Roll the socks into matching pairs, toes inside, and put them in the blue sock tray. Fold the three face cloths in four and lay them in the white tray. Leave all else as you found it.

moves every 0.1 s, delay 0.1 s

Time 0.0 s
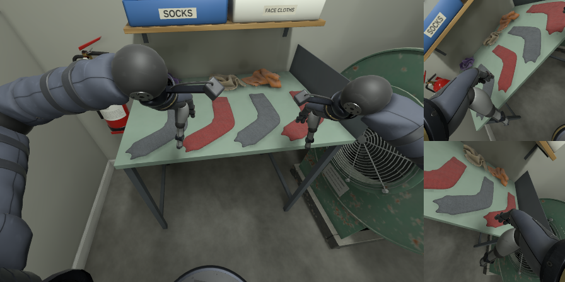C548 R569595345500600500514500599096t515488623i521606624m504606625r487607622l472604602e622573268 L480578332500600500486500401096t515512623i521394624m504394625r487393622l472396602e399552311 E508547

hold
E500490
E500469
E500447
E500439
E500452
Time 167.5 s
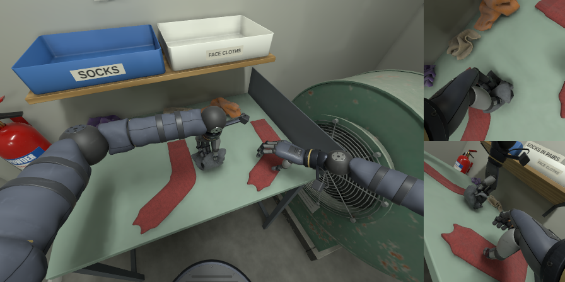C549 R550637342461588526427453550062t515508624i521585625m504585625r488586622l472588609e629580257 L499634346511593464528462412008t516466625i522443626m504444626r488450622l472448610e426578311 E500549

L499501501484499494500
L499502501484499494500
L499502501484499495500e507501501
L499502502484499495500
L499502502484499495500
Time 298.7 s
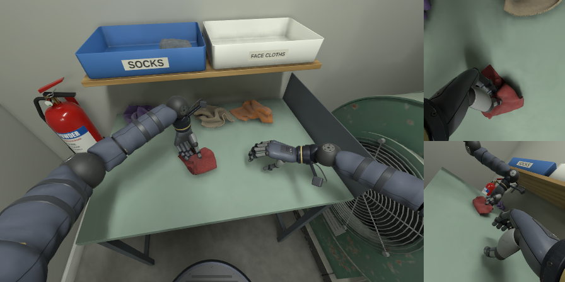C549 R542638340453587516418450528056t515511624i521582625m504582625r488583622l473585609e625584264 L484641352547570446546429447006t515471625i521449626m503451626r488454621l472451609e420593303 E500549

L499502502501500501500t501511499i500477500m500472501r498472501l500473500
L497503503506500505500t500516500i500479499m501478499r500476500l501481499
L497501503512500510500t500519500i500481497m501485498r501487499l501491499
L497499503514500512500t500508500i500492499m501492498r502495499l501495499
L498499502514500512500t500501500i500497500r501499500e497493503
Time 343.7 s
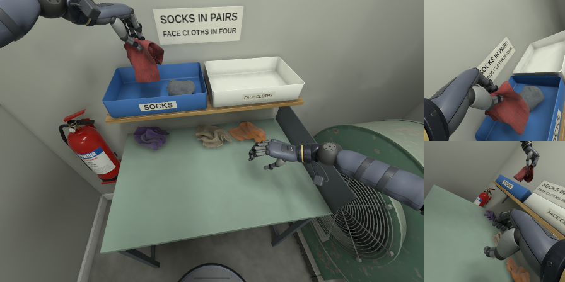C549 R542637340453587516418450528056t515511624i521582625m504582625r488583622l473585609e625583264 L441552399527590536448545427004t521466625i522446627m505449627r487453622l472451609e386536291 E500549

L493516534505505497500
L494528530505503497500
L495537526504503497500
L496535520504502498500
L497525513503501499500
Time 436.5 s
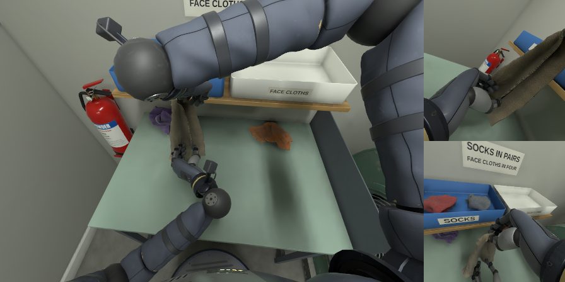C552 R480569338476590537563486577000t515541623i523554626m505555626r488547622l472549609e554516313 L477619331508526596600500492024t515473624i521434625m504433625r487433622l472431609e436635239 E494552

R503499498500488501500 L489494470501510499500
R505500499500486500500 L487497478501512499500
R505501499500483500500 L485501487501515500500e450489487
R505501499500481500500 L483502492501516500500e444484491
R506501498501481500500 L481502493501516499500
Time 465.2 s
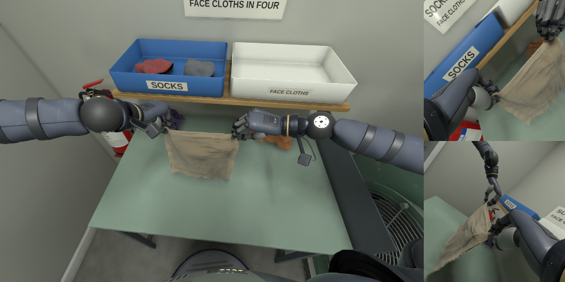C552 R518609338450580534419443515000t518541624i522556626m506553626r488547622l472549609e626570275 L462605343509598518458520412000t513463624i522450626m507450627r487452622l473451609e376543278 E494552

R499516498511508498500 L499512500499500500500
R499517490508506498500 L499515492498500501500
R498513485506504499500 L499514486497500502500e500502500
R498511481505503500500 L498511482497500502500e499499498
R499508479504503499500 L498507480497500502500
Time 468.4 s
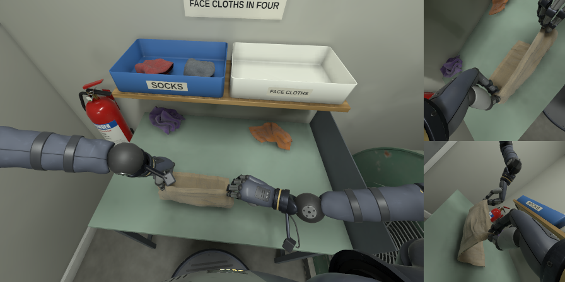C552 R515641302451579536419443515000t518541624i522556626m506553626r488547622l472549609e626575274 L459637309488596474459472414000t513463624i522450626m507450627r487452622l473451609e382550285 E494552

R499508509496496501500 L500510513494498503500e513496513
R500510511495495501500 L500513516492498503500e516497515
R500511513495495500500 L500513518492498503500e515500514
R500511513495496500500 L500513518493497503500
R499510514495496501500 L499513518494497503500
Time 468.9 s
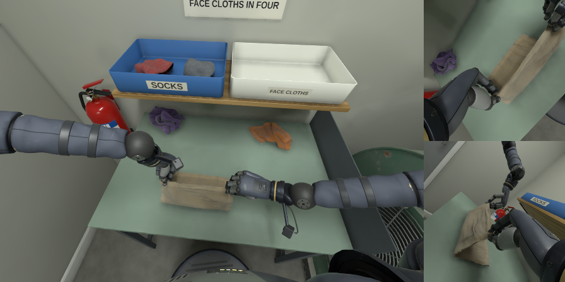C552 R514647308447581526419443513000t518541624i522556626m506553626r488547622l472549609e622574281 L459643316484591462464458416000t513463624i522450626m507450627r487452622l473451609e389551292 E494552

R499510514495496501500 L499513518494497503500
R500510515496496501500 L499512518494497502500
R500511515496496500500 L500512518494497502500
R500511514496496500500e487499517 L500513517495497502500
R499511513497496501500e488503513 L499514517495497502500
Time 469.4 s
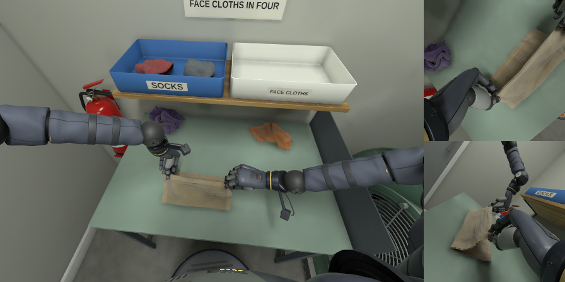C552 R514652315445582516419443511000t518541624i522556626m506553626r488547622l472549609e614571292 L458650325483585451471448420000t513463624i522450626m507450627r487452622l473451609e397555297 E494552

R499512512497496501500e488506511 L499515515495497502500
R499513512497496500500e487507511 L500515515495496502500
R499514511497496500500e487509510 L499517514495496502500
R499514510497496500500e488509508 L499518513495496502500
R500515509e490512505 L499518511497497501500
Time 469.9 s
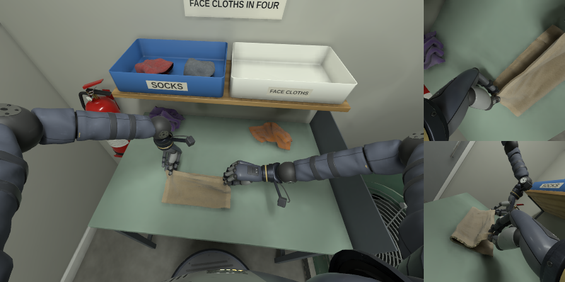C552 R513660322443582506418443508000t518541624i522556627m506553626r488547622l472549609e608575298 L458659333484579440479438424000t513463624i522450626m507450627r487452622l473451609e405563301 E494552

R500516508e491513503 L499518509500497500500
R500514506 L499514507501497500500
R500509504500500500500 L500510504
R500505502 L500505502
hold
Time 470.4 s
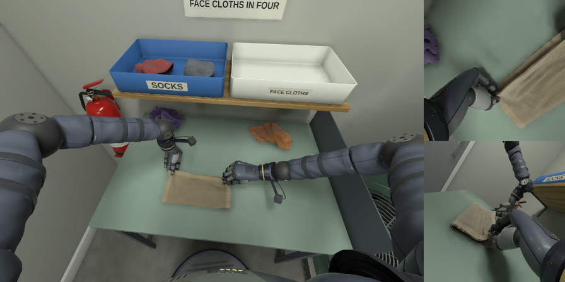C552 R513665324443582506418443508000t518541624i522556627m506553626r488547622l472549609e604579299 L458665336486579440481439423000t513463624i522450626m507450627r487452622l473451609e408568302 E494552

hold
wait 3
R500500501 L500501501
R500501502 L500502501
R501502503 L500502501
R501503504 L500502501
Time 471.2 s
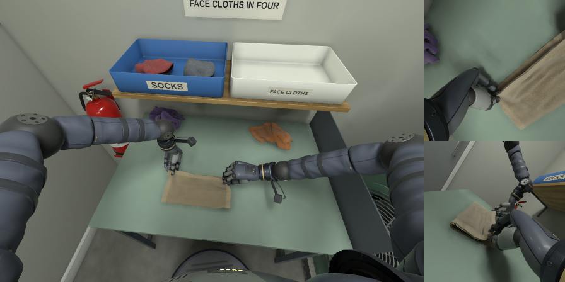C552 R513666325443582506418443508000t518541624i522556627m506553626r488547622l472549609e604579299 L458666337485579440481439423000t513463624i522450626m507450627r487452622l473451609e409568302 E494552

R501504505 L500503502
R501503505 L500503502
R500502503 L500502501
R500501503 L501502500
hold
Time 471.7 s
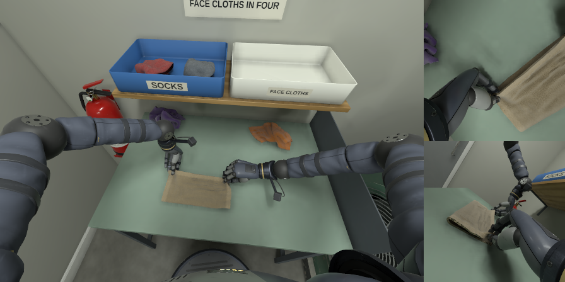C552 R514667327443582506418443508000t518541624i522556627m506553626r488547622l472549609e602580300 L458667337486579440481439423000t513463624i522450626m507450627r487452622l473451609e410569302 E494552

L500500500
hold
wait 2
R500500500499500493500t502530484i497479490m499491495r499502500l500502500 L499500500507500499500t506465483i497519491m498511493r500499500l499498500
R499499500498500485500t499513494i498491496m498500498r499508500l499507501 L499500500515500497500t504482493i499501499m498500497r500492500l498492501
R499498500498500481500t497493499i498508499m498511499r499520502l499518501 L499499500518500495500t502503499i499489500m497487499r499484500l499485501e480487493
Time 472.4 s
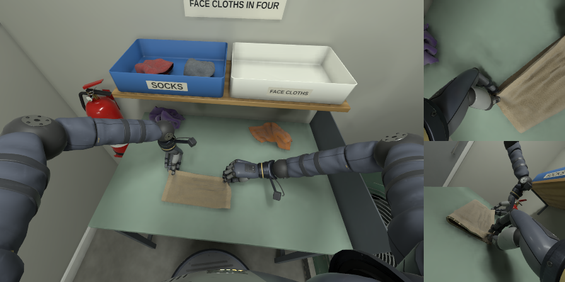C552 R514668327449586505415449508000t518541624i523556626m506553626r487548622l472550609e602576302 L457667338486583446480444419000t513463624i522450626m507450627r487452622l472450609e406568301 E494552

R500498499498500481500t497486501i498513500m498512500r500515500l500519500 L500499500518499495500t502511500i499485500m498486499r500483500l500484500
R501499499498500481500t497483501i499512499m499514500r501508499l501513499 L500500500518499495500t502515501i499482500m498486499r501489500
R501499500498500481500t499488502m500508501r501505499 L501500500518500495500t501511501i500489499m499491500r501493500l501494499
R500499500498500482500t500496500i500501499m500503500 L500500500518500495500t500504500i500497499m500496500l501496500
R500499500499500484500i500499500 L500500501518500496500
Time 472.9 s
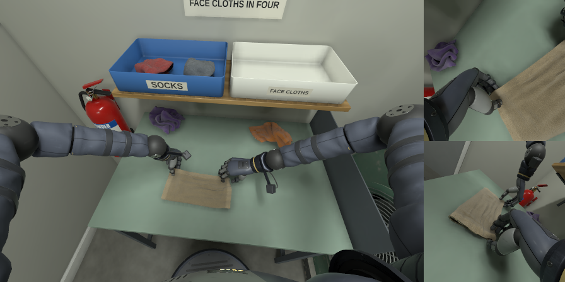C552 R516667327484599501402484510029t515525624i521569625m504569625r488567622l472569609e594562311 L458667339495598480477479405028t515475624i521431625m504432625r488433622l472432609e396567296 E494552

R501500500499500489500t500501500m500499500 L500500501514500497500t500499500l500498500
R503500500499500493500 L501500502510500498500
R503500500499499496500 L501500502507500498500
R501500500500500498500 L501501501504500499500
R500500500500500499500
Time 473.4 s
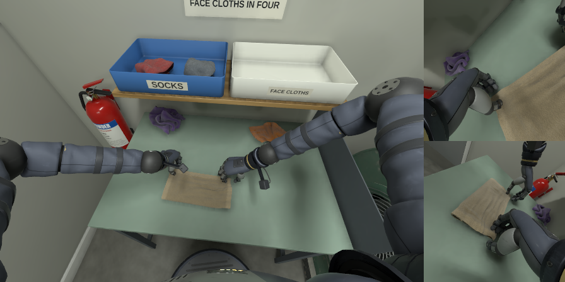C552 R517667327497600500401497510027t515526624i521567625m504568625r488568622l472569609e587555315 L458667340499600497477497403027t515474624i521432625m504432625r487432622l472430609e391574290 E494552

hold
R500500500
hold
hold
R501493500t500491500i500509500m500509500r500509500l500509500 L500493500502501499500t500507500i500493500m500493500r500493500l500493500e497494499
R501486499500501501500t500485500i500515500m500515500r500515500l501513500 L499485500503502499500
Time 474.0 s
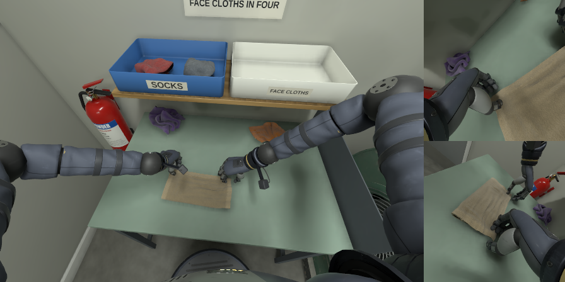C552 R517667327497600500401497510027t515526624i521568625m504568625r488568622l472570609e587554315 L459667341499600497476497403027t515474624i521432625m504432625r487432622l472430609e391573290 E494552

R500481499501502502500t500487500 L497479499505504499500
R498482499l501506500 L496478498506507498500
R491485498500501501500l500504500 L491479498506510497500
R482488497 L486481497507513496500
R473491495 L480484496507515496500
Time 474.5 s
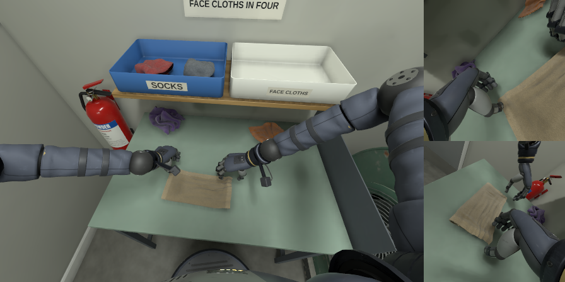C552 R514659326495600501401495512056t515512624i521582625m504582625r488582622l473584609e588550314 L456657341503600507465508407040t515481624i521426625m504425625r487425622l472423609e381568283 E494552

R468493494500501499500 L477486494507516496500
R467495493 L476486494507516497500
R469496493500501499500 L477487493506515497500
R472498494 L478487493505515495500
R475501494500500499500e481506507 L478487493505516494500
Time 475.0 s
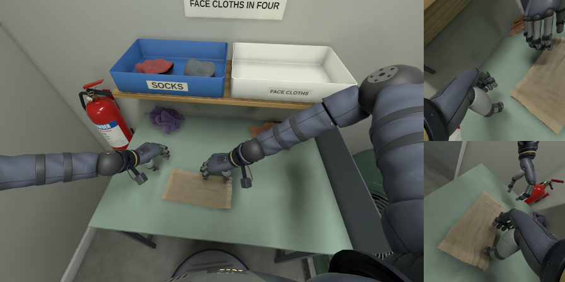C552 R499656323497600500401497513056t515511624i521582625m504583625r488583622l473585609e579552318 L445649338513598517441522422041t515481624i521426625m504425625r487425622l472423609e370562269 E494552

R476503495500500499500e480506506 L477487492505516494500
R476503495500501499500e478507506 L477488491504516495500
R478504495500501499500e481508504 L478489491504517494500
R480506495 L481489492504517494500
R485507497500501499500 L485492493504517494500
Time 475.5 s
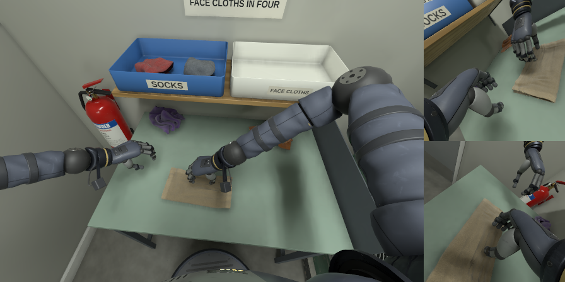C552 R485658320499600500401499514056t515511624i521582625m504583625r488583622l473585609e569556321 L432641333531593520422537449041t515481624i521426625m504425625r487425622l472423609e366557260 E494552

R489509497 L490495495503515495500
R493515498 L495498498502510497500
R496520499 L499499500501505498500
R499520500
R500516500500500500500
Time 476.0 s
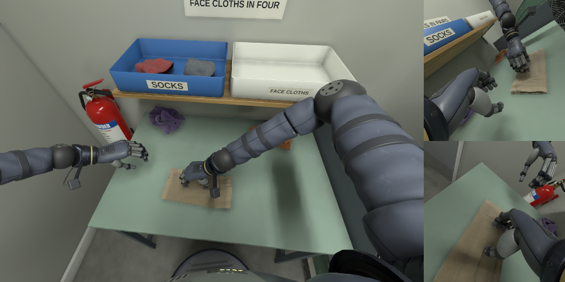C552 R482665319500600500401500515056t515511624i521582625m504583625r488583622l473585609e565564320 L430640331539590517417543463041t515481624i521426625m504425625r487425622l472423609e366558261 E494552

R500509499
hold
hold
R500501500
R500502500
hold
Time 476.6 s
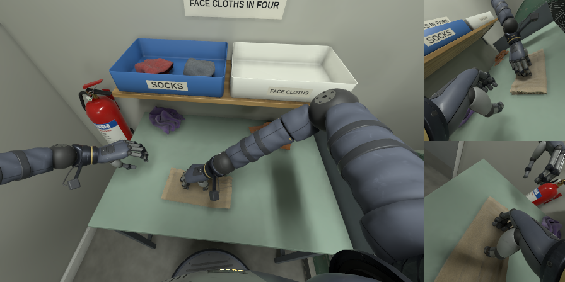C552 R481668319500600500401500515056t515511624i521582625m504582625r488583622l473585609e564566320 L430640331539591517417543463041t515481624i521426625m504425625r487425622l472423609e366558261 E494552

hold
Rt500505500i500496500m500496500r500496500l500496500
R500502500t500506500i500495500m500495500r500495500l500495500
Ri500495500r500495500
Rt500505500i500495500m500495500r500495500l500496500
Ri500495500m500495500r500495500l500496500
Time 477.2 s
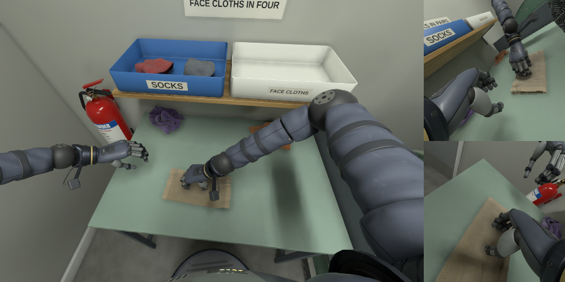C552 R481668319500600500401500515045t515516624i521576625m504577625r488576622l473579609e565566320 L430640332539591517417543463041t515481624i521426625m504425625r487425622l472423609e366558261 E494552

Rt500504500i500495500r500494500l500495500
Rt500504500i500495500m500495500r500494500l500496500
Rt500505500i500495500m500496500r500494500l500496500
Rt500505500i500495500m500496500r500494500l500495500
Rt501505500i500495500m500496500r500494500l500495500
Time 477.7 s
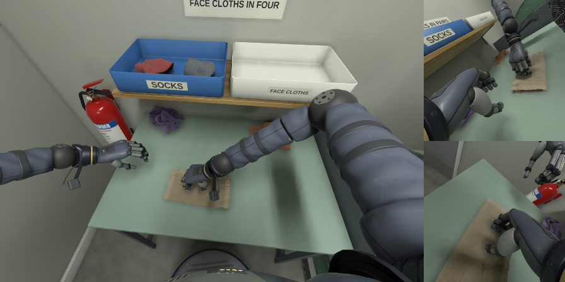C552 R481668319500600500401500515035t514520625i521570625m504570625r488567622l473572609e564566320 L430640332539591517417543463041t515481624i521426625m504425625r487425622l472423609e366558261 E494552

Rt501506500i500495500m500496501r500494500l500495500
Rt500506500i500495500m500496501r500494500l500495500
Rt500506500i500495500m500495500r500494500l500495500
Rt500506500i500495500m500495500r500494499l500495500
R501501500t500507500i500494500m500495500r500494499l500495500
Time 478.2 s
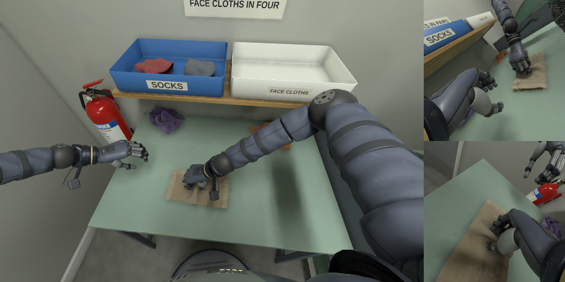C552 R481668319500600500401500515023t515526625i521564626m504564625r488559622l472565609e564566320 L430640332539591517417543463041t515481624i521426625m504425625r487425622l472423609e366558261 E494552

Rt500507500i500494500m500495500r500494500l500495500
R501501500t500508499i500494500m500495500l500495500
Rt500509499i500494500m500494500r500495500l500495500
R501501500t500509499i500493500m500494500r500494500l500494500
Rt500506499i500492499m500494499r500494500l500494500
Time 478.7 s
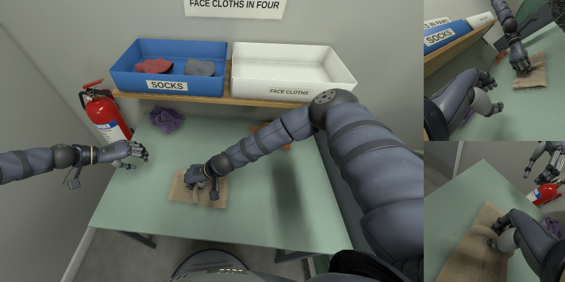C552 R481668319500600500401500515011t515531625i521557627m504558626r488551622l472557609e565566320 L430640331539591517417543463041t515481624i521426625m504425625r487425622l472423609e366558261 E494552

R501501500t500503499i500491498m500493499l500494500
Ri500496499l501494500
Rm500494500
Rm500494499
Rt501507499i500497499m500498499
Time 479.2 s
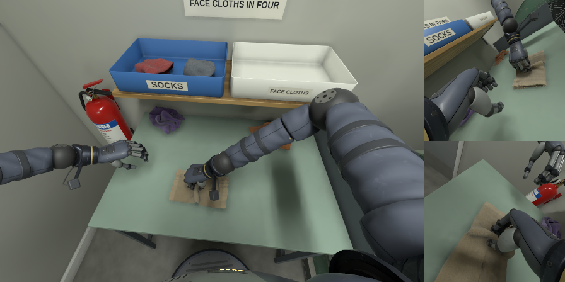C552 R481668319500600500401500515009t514529626i521553626m503551626r488547622l473549609e565566320 L430640332539591517417543463041t515481624i521426625m504425625r487425622l472423609e366558261 E494552

Rt502522494i499490496m501495497
R501501500t504535486i498482492m501492495
R501496500t505544478i498477489m501488493
R501489499t505542479
R501481500
R502476500t506542479m503488494
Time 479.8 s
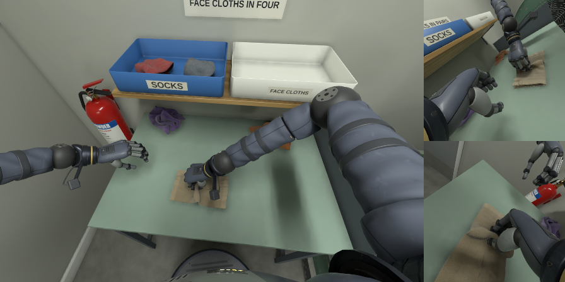C552 R482663319500600500401500515004t514533625i521551626m501551625r488547622l473549609e565562321 L430640331539591517417543463041t515481624i521426625m504425625r487425622l472423609e366558261 E494552

R503474500i498477489
R503474499
R503475500t506542479m503487494
R503475500500499501500
R504475501
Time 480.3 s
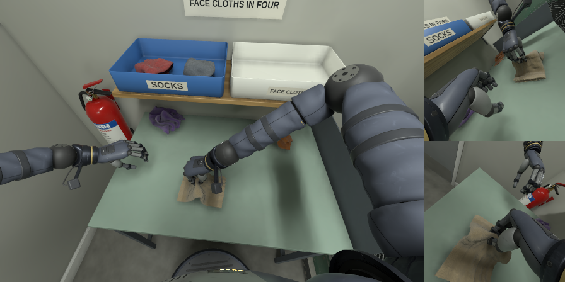C552 R483651319499600500401499515004t515533625i521551626m505552626r488547622l473549609e568549321 L430640331539591517417543463041t515481624i521426625m504425625r487425622l472423609e366558261 E494552

R505475501500500502500
R505475501500500502500
R506474502500499502500
R507475503
R507475503500499501500
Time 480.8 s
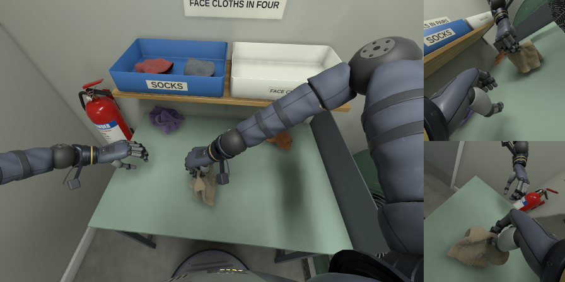C552 R486636320496600501401496514004t516533625i521551626m507552627r488547622l473549609e572536318 L430640331539591517417543463041t515481624i521426625m504425625r487425622l472423609e366558261 E494552

R507475503500499502500
R507476503
R506481503500500501500
R504487502
R502494501
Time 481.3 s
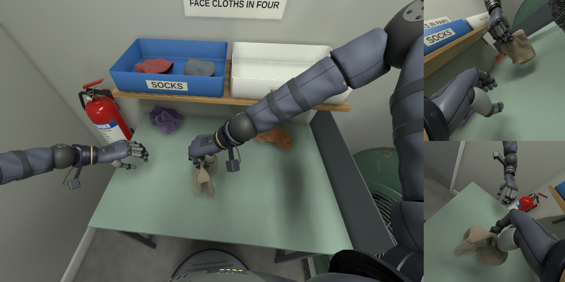C552 R489626322493600501401493514004t516533625i521551626m507553627r488547622l473549609e573523314 L430640331539591517417543463041t515481624i521426625m504425625r487425622l472423609e366558261 E494552

hold
hold
hold
hold
hold
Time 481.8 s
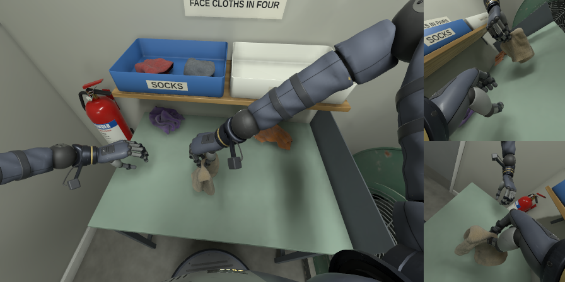C552 R489625322494600501401494514004t516533625i521551626m507553627r488547622l473549609e573522314 L430640331539591517417543463041t515481624i521426625m504425625r487425622l472423609e366558261 E494552

hold
hold
hold
hold
hold
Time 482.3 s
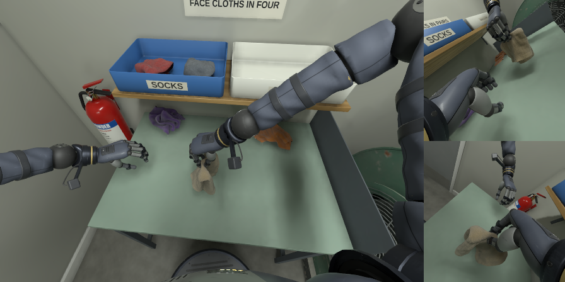C552 R489625322494600501401494514004t516533625i521551626m507552627r488547622l473549609e573522314 L430640331539591517417543463041t515481624i521426625m504425625r487425622l472423609e366558261 E494552

hold
hold
hold
hold
hold
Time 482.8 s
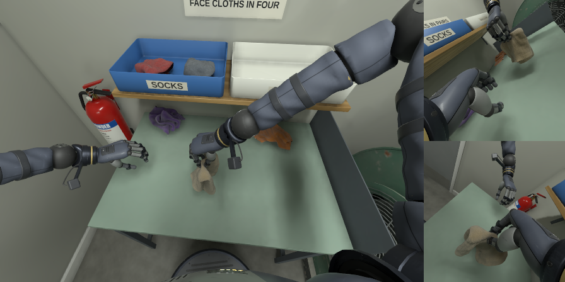C552 R489625322494600501401494513004t516533625i521551626m507552627r488547622l473549609e573522314 L430640331539591517417543463041t515481624i521426625m504425625r487425622l472423609e366558261 E494552

hold
R501497500e501497500 L500497500e499499498
R501491500e501491500 L500491500e499493498
R500483500e501484500 L500484500e500484499
R500477499e499478499 L500477500e500478499
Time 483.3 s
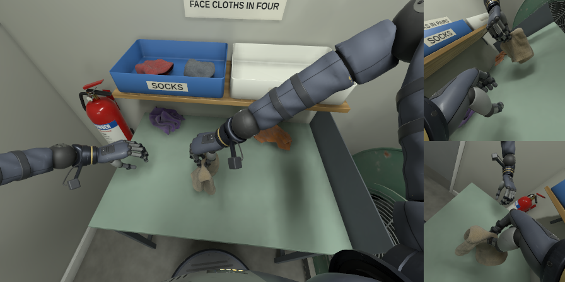C552 R490625322494600501401494514004t516533625i521551626m507552627r488547622l473549609e573521314 L430640331539591517418542463041t515481624i521426625m504425625r487425622l472423609e366557260 E494552

R500473499e498471497 L500473499e499476498
R500477499e498475499 L500476499e499478498
R500478500e499478500 L500478500e500479500
R500480500e500479500 L500480500e500479500
R500479501e500479500 L501480500e500480500
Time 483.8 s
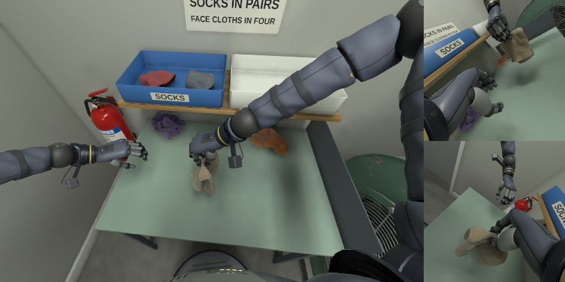C552 R490623322494600501401494513004t516533625i521551626m507552627r488547622l473549609e573520313 L430639332539590517418543463041t515481624i521426625m504425625r487425622l472423609e366557260 E494552

R500479500e499478500 L501479500e500479500
R500479499e500479500 L500479500e500478500
R500480499e500480500 L500480500e500479500
R500481500e500481500 L500481500e500480500
R500481500e500480500 L500481500e500481499
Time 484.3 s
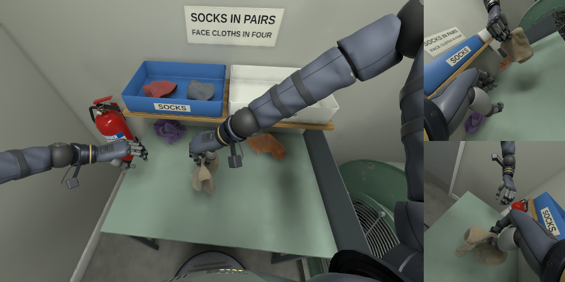C552 R489623322494600501401494513004t516533625i521551626m507552627r488547622l473549609e572520313 L430639332539591517417543463041t515481624i521426625m504425625r487425622l472423609e366557260 E494552

R500483500e501483501 L500483500e500482500
R500487500e502489503 L500487499e501484502
Re502496503
Re500499501
L500500501
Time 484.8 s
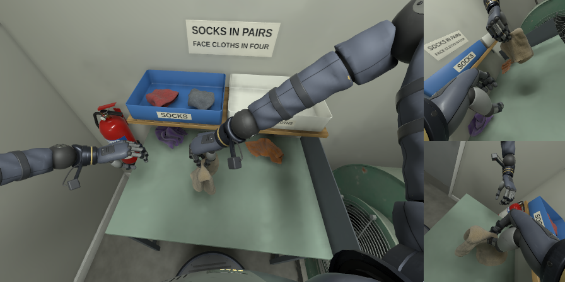C552 R489626322494600501401493513004t516533625i521551626m507552627r488547622l473549609e573524314 L430641331539591517417543463041t515481624i521426625m504425625r487425622l472423609e366559261 E494552

R500499500
L500499500
hold
hold
hold
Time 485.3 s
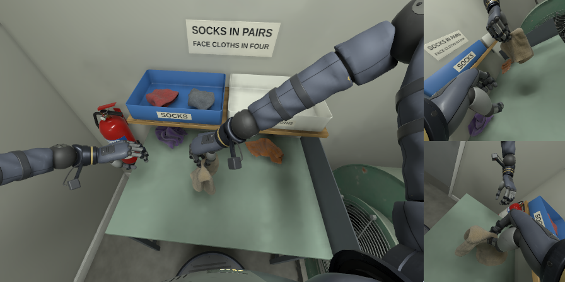C552 R489625322494600501401494513004t516533625i521551626m507553627r488547622l473549609e573523314 L430640331539591517418543463041t515481624i521426625m504425625r487425622l472423609e366559261 E494552

hold
hold
hold
hold
hold
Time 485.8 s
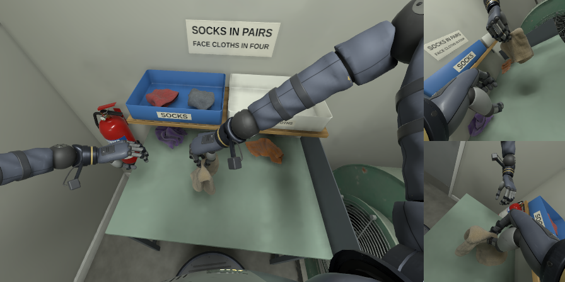C552 R489625322494600501401494513004t516533625i521551626m507553627r488547622l473549609e573523314 L430640331539591517417543463041t515481624i521426625m504425625r487425622l472423609e366559260 E494552

hold
hold
hold
R504488499
R507477499
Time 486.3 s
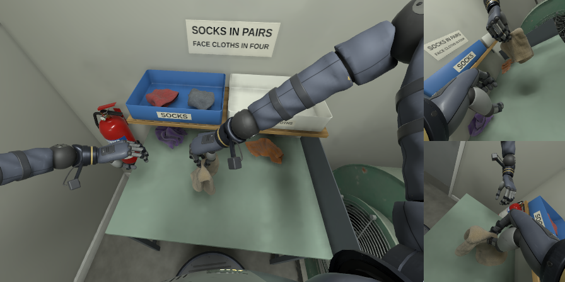C552 R490625322494600501401494514004t516533625i521551626m507553627r488547622l473549609e573521313 L430640331539591517417543463041t515481624i521426625m504425625r487425622l472423609e366559260 E494552

R506477499
R504485499
R503489500e495484492
R503489501500499499500e498487493
R504489500e502490493
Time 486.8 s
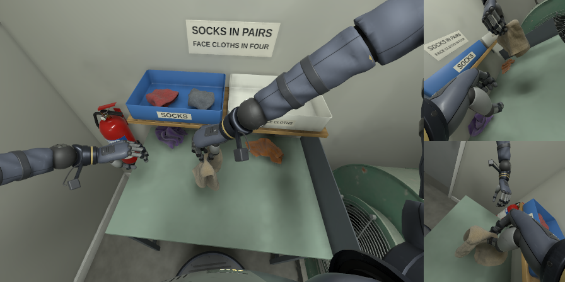C552 R492615322494600501401494513004t516533625i521551626m507552627r488547622l473549609e571510308 L430641331539591517417543463041t515481624i521426625m504425625r487425622l472423609e366559260 E494552

R505488500e505490492
R505488500500500499500e505492493
R504489500e504493493
R505486500499500499500e506491491
R511474502e514484483
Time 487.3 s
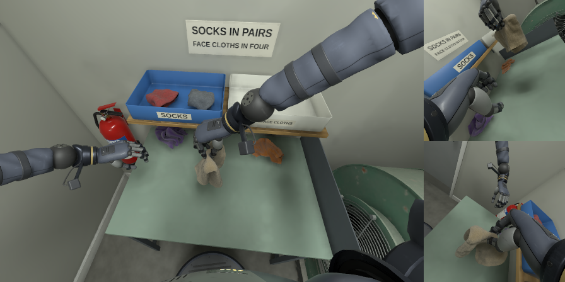C552 R495608322495600501401495513004t516533625i521551626m507552627r488547622l473549609e574505304 L430640331539591517417543463041t515481624i521426625m504425625r487425622l472423609e366559260 E494552

R517462503500500498500e522479475
R521458503500500498500e526481472
R523460503500500498500e526486472
R524464504500500498500e526491474
R524467506499500498500e525495477
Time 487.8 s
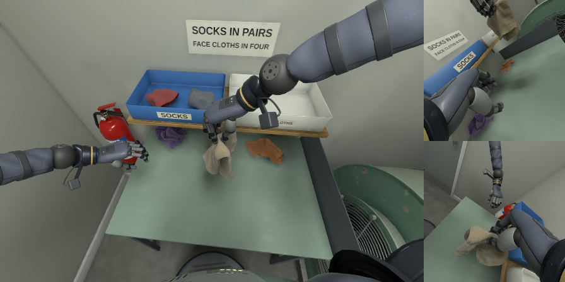C552 R504590324498600501401498513004t516533625i521551626m507552627r488547622l473549609e587497290 L430640332539590517417543463041t515481624i521426625m504425625r487425622l472423609e366559261 E494552

R525469508499500497500e524498480
R527471511499500497500e525504483
R529472514500500497500e528513488
R533473518500500497500e529520494
R536474522499500496500e527524498
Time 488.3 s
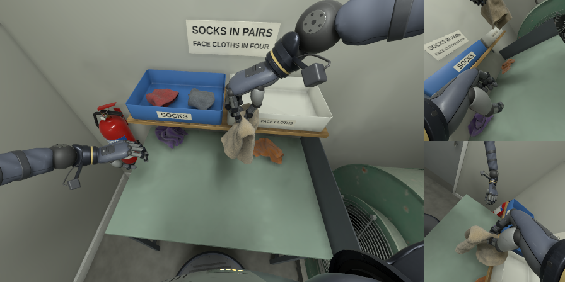C552 R521573330503600500401502513004t516532625i521550626m507552627r488547622l473549609e602501282 L430640331539590517418543463041t515481624i521426625m504425625r487425622l472423609e366559261 E494552

R537476525499500496500e524527502
R537480527499499496500e519527506
R536484528499499497500e514526508
R536489528500500496500e508522509
R536493528500500496500e504518509
